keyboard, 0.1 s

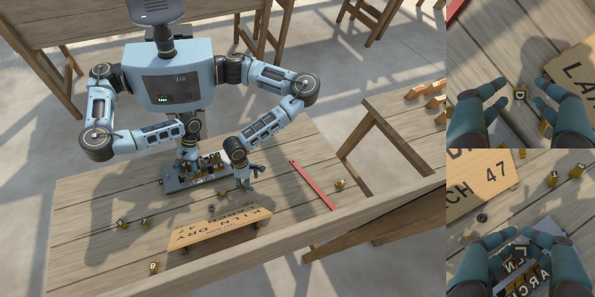R -161 814 408, -15 84 -52, -96 0 28, 6, tips 19 -13 128, 19 9 127, -19 20 130, -19 -20 131. L 98 848 390, 31 94 -13, -37 0 -93, 42, tips 19 29 131, 19 -29 131, -19 -29 131, -19 29 131. Base. Camera 1791, -1 84 55, 100 1 0

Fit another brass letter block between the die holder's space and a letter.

R> a13 w12 e10 x1 L> x1
